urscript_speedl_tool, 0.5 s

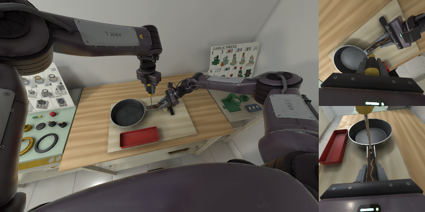R 6 563 426, -75 64 -16, -21 0 98, 29. L -50 415 415, 0 100 0, 87 0 -49, 29. Base. Camera 633, 0 80 60, 100 0 0

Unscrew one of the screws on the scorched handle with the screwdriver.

speedl(in_tool([0.000, 0.000, 0.000, 0.00, 0.00, 0.00]), a=5) # right
rq_move(255) # right
speedl(in_tool([0.001, 0.002, 0.000, -0.01, 0.00, 1.99]), a=5) # left
rq_move(255) # left
set_base([0.000, 0.000, 0.000])
